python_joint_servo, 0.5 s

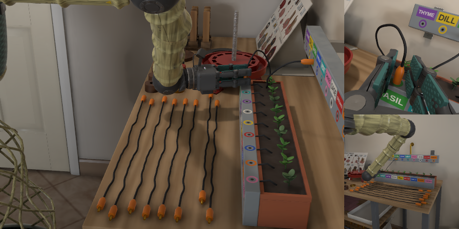R joints 93 17 44 102 -11 86 135, 865 -11 117, 100 3 1, 3 -100 0, 26. Torso joints 707. Base. Camera 494 -1295 642, 11 89 -45, 99 -12 0
arm.servo_j([1.631, 0.297, 0.760, 1.772, -0.198, 1.507, 2.358])
arm.gripper.move(0.026)
torso.move(0.707)
base.move(0.000, 0.000, 0.000)

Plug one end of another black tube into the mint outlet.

arm.servo_j([1.671, 0.332, 0.778, 1.899, -0.136, 1.528, 2.312])
